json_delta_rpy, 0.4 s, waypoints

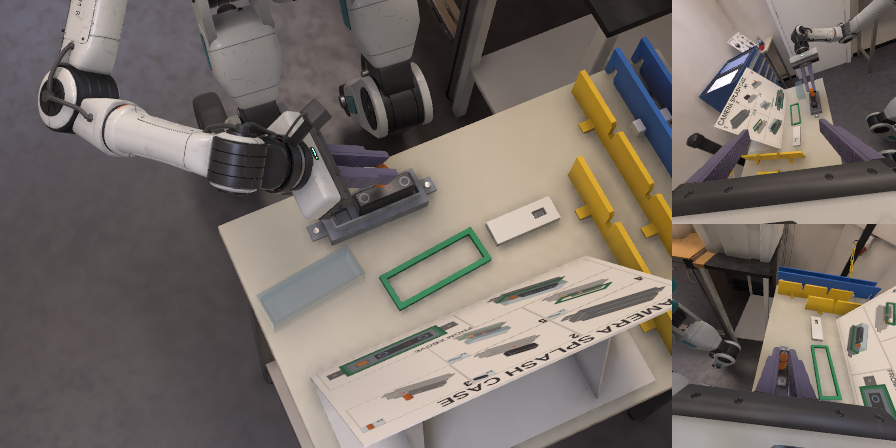R 466 -53 119, -5 73 -68, 100 8 1, 16. L 456 283 317, 39 -75 -54, -92 -25 -32, 128. Base. Camera 985 -316 1359, -35 14 -93, 33 94 1

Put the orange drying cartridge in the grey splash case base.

{"right": {"position": {"x": 10.5, "y": -54.8, "z": -25.0}, "rotation": {"roll": -0.2, "pitch": 0.2, "yaw": 0.1}, "grip": 0.00}, "left": {"position": {"x": 0.0, "y": -0.1, "z": 0.0}, "rotation": {"roll": 0.1, "pitch": 0.0, "yaw": 0.0}}}
